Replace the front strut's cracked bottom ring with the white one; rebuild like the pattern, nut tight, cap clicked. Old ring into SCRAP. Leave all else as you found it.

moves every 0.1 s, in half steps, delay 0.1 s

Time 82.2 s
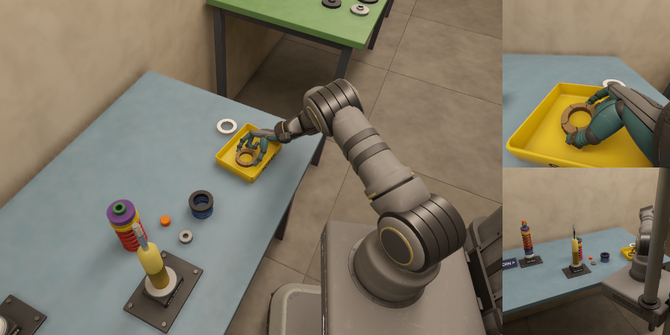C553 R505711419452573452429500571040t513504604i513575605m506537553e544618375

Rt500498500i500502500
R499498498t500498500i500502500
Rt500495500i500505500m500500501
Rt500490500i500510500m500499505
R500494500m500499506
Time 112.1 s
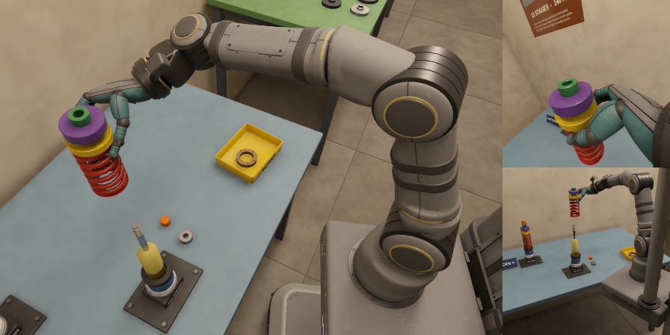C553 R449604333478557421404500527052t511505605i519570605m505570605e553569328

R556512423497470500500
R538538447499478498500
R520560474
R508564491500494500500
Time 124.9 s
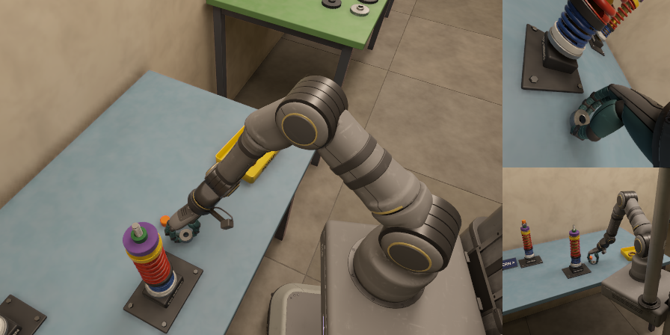C553 R466707353500600500404500471025t513517605i520555605m505556605e527593346

R500384500500488500500t501514497i499493498
R500372500500484500500t501515497i499492498m500494498
R500368500500482500500m500493498
R500368500499482498500
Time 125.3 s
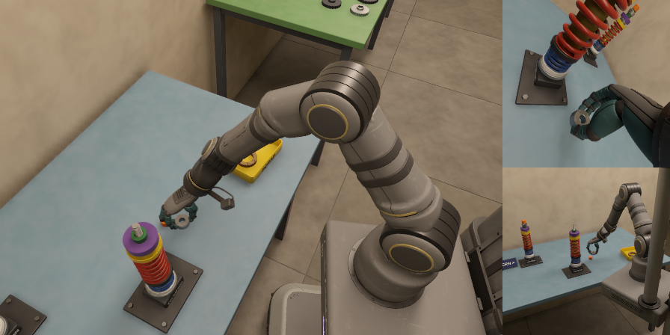C553 R466685353499600500407499463025t513517605i520554605m505556605e535581338

R500370500499482498500
R498370501500482497500
R500368503502482499500
R498368501500482500500
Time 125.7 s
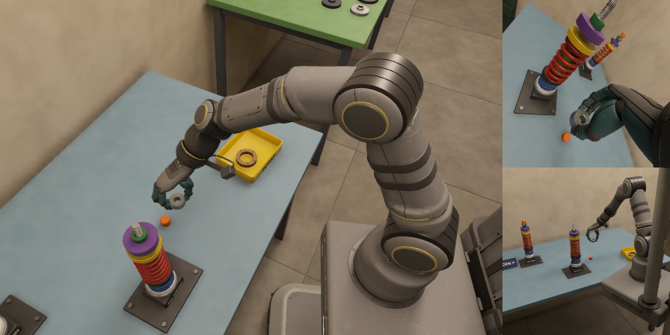C553 R466662353500600500412500453025t513517605i520554605m505556605e543574332

R500368500500482500500
R497370492500480500500
R494374482500478500500
R487386457499472498500
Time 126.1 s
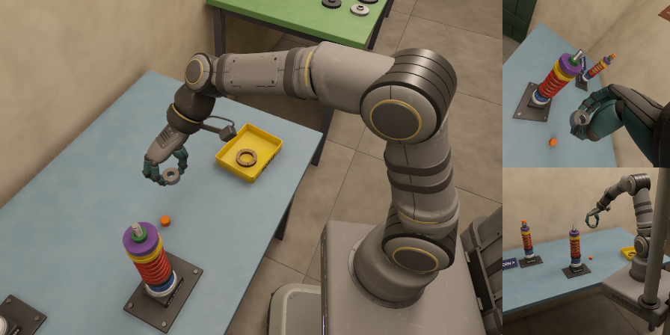C553 R466639352500600501418500443025t513517605i520554605m505556605e549570329

R481404431499466498500
R474430403499462498500
R471454388498460501500
R468478382498460501500
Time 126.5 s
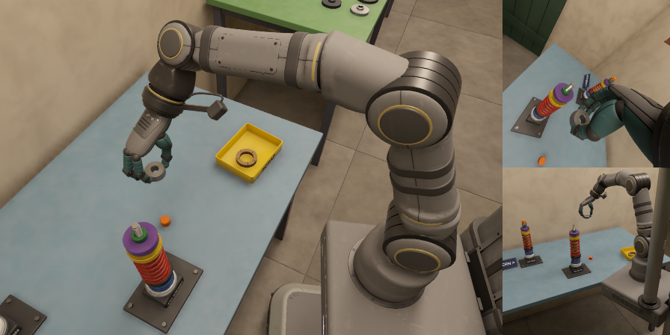C553 R462625337500600500433501426025t513517605i520554605m505556605e548570326

R470496391498464501500
R478524421500474500500
R487544451500484500500
R495540481
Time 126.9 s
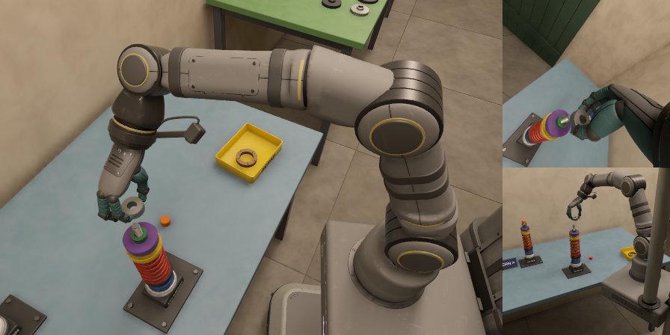C553 R458627321500600501447501415025t513517605i520554605m505556605e544572325

R498522494
hold
hold
hold
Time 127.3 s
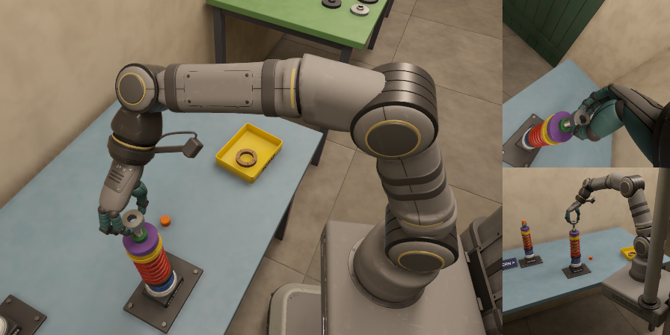C553 R457630320500600500448500415025t513517605i520554605m505556605e543572325

hold
hold
R500498503
R501498504
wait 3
R500500500
R500502497498500501500
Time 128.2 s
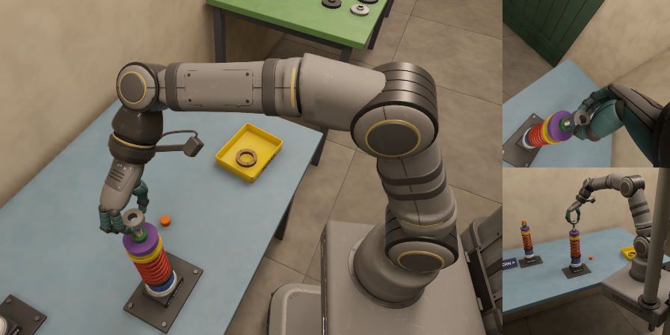C553 R458630320500600500448500415025t513517605i520554605m505556605e543572325

R501506494500500503500
R501508494
R500510497
R500510500
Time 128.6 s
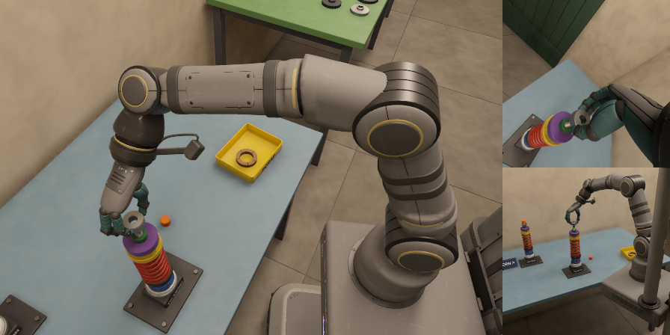C553 R458631319499600500448500415025t513517605i520554605m505556605e544572324

R498512501
R501512502
R500512500
R501510502
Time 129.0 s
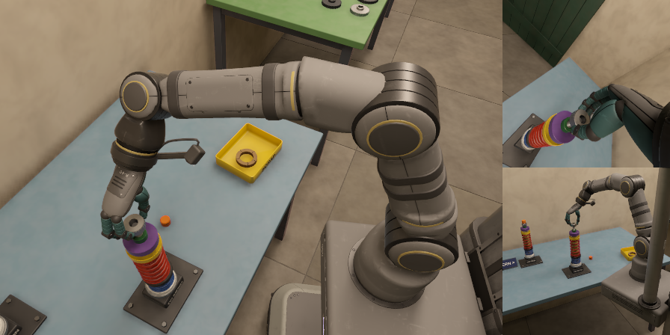C553 R458634319499600500448500415025t513517605i520554605m505556605e544572325

R498510501
R498510501
R500512500
R500512500
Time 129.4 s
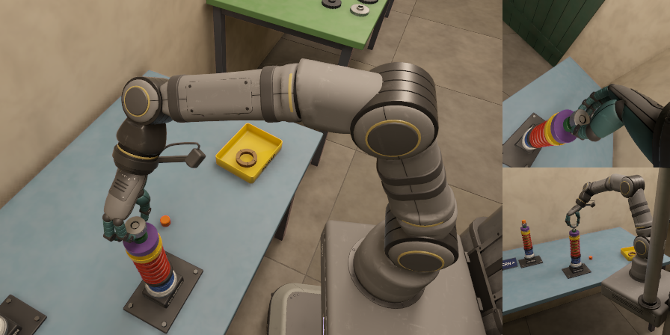C553 R458636319499600500448500415025t513517605i520554605m505556605e543572325

R501512502
R500512503
R498514501
R498498501
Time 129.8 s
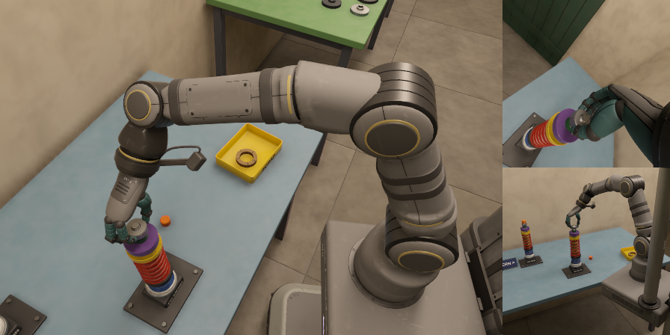C553 R458637319499600500448499415025t513517605i520554605m505555605e543572325

hold
hold
hold
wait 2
R498500501500542500500
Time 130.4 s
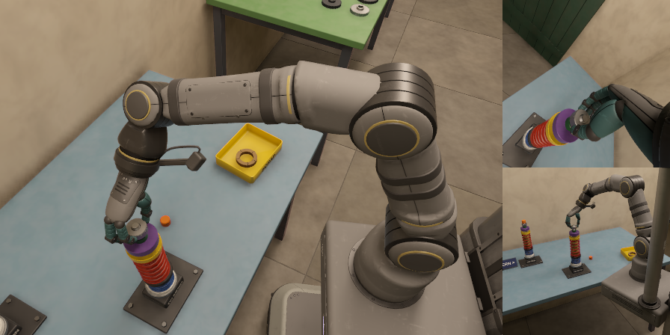C553 R458637319499600500448500415025t513517605i520554605m505555605e543573325

R498500501500584500500
R497500502500616500500
R498500504500620500500
R498500504501612502500
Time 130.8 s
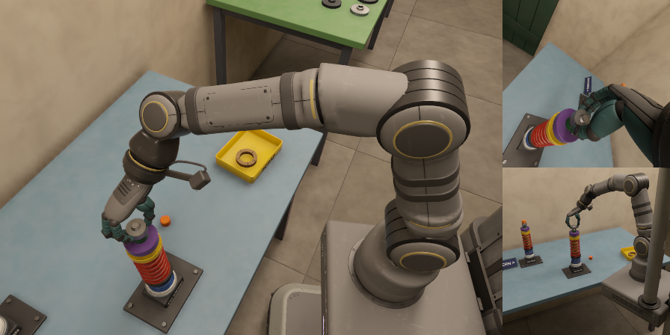C553 R457637319500600501414500450025t512517605i520554605m505556605e554568320

R498500504501600502500
R498500504501592502500
R498500504500592500500
R498500504500594500500
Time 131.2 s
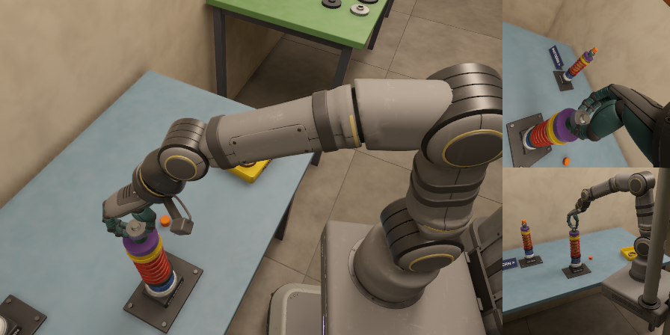C553 R457637320500600501400500509025t512518605i520554606m505556605e558567316

R498498504500580503500
R498498504501550502500
hold
hold
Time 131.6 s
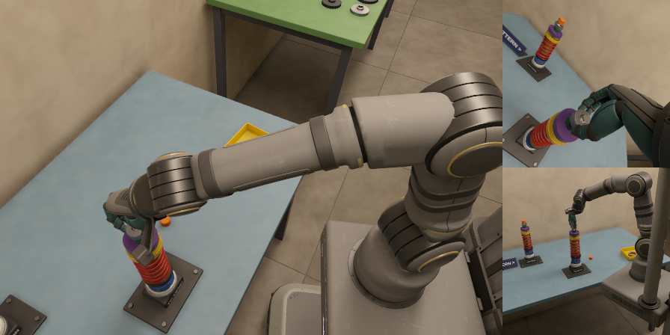C553 R457637320500600501413499549025t512517605i520554606m505556605e556567314

hold
R498500504t501511498i499495499m500494498
Rt500504499i500498499m500498499
Rt500499500i500501500m500501500
R498500504t500499500i500502500m500502500
Rt500499500i500502500m500502500
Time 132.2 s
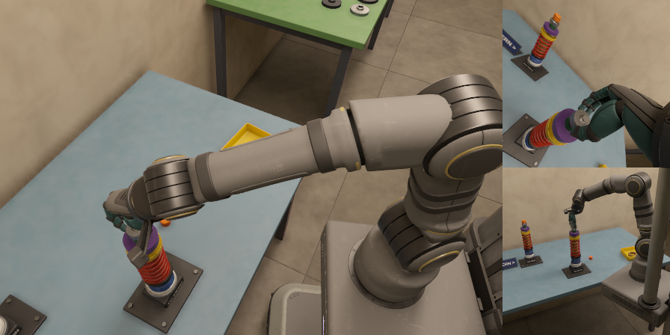C553 R457637320500600502413499549029t512515605i521555606m505557605e556567314

R497500502t500499500i500503500m500503500
Rt500496500i500507500m500507500
R496500501t500491500i500513500m500511500
R484500500497494500500t500487499i500515500m500513500
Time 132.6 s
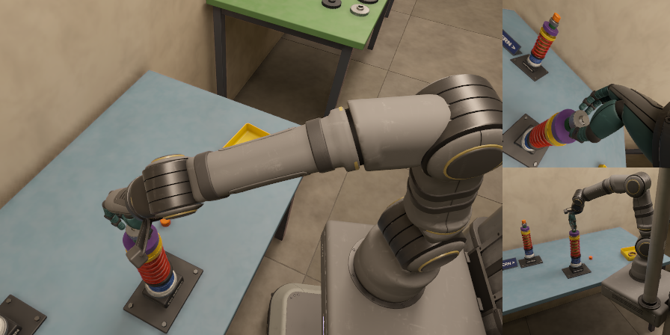C553 R456637320500600502413499549041t512510605i521563606m505564606e555567314

R470502498497488500500t500493500
R459502499497484500500t500499500
R457502503498482501500
R460498511498482501500t501504500
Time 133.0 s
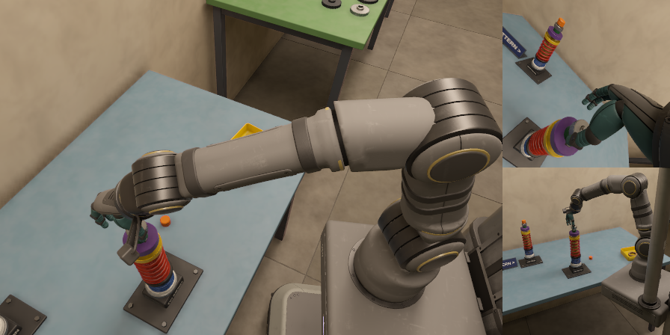C553 R451637320500600500409500542061t513499604i521573606m505573605e551569314

R466498522500482500500t500508500
R478500530500482500500t498510500
R489500534500482500500t494511500i499500500
R506500533500482500500t490509500
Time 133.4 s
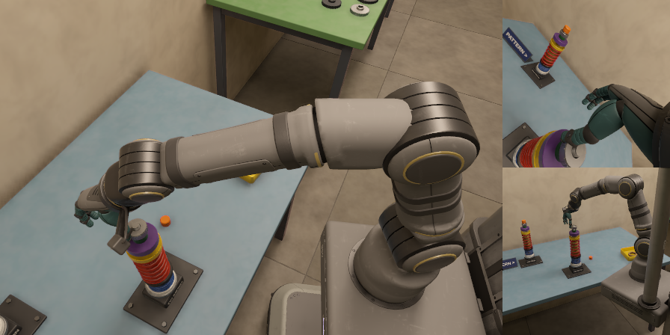C553 R446637322500600500405500532054t523507604i520573606m505573605e547570315

R518502529501482502500t488504500
R528502513500482500500t487498500
R533502500500480500500t490494500
R530502486500480500500t494491500
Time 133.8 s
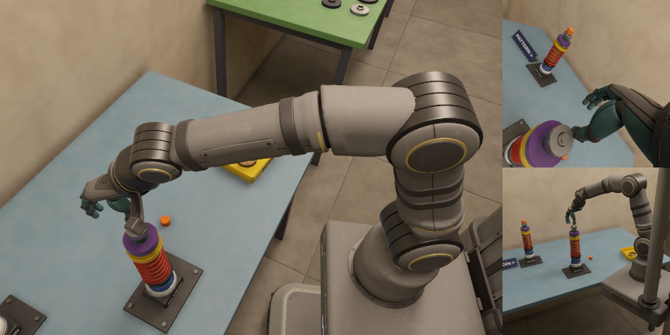C553 R449637326500600500403500522045t508515604i520573606m505573605e551569317

R524502476500482500500t498489500
R514502466500482500500t502489500
R503502462499482498500t506490501
R492500463500482500500t509494501
